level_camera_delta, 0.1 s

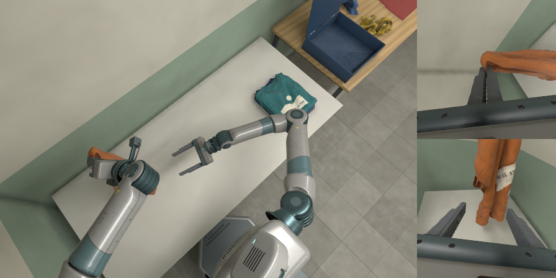R -153 1231 326, -85 39 -34, -38 -1 93, 92. L -368 790 219, -76 56 32, 63 75 18, 4. Base. Camera 2425, -1 94 35, 100 1 0

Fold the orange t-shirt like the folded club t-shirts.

R503508506501497500500 L502501498482516505497 B500500500
